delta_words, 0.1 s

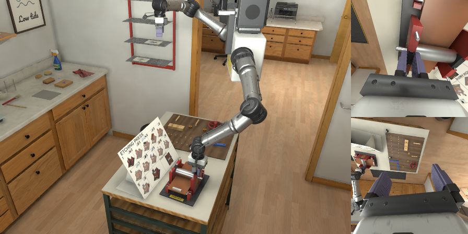R -95 496 1935, 0 100 0, 5 0 100, 94. L 127 1062 1239, 0 100 1, -90 0 43, 15. Base. Camera 1195, 0 50 86, 100 -1 0

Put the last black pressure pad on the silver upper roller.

R right 0 L down 2 tipaway 0 close 15 B500500500
